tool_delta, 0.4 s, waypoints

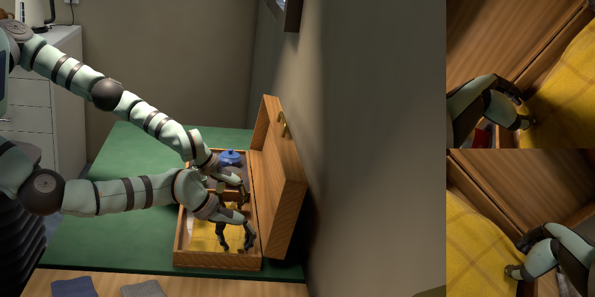R 81 664 974, 21 98 0, 98 -21 1, 34, tips 13 16 104, 18 63 106, 4 63 105. L 74 671 1173, 14 99 1, -99 14 -1, 30, tips 13 -18 105, 18 -60 106, 4 -60 105. Base. Camera 1483, 3 40 92, 100 -8 0

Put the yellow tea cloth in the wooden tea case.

R500507501514501500500t500500500i500500500m500500500 L500500500500500500501t500500499i500500500m499501500 B500500500
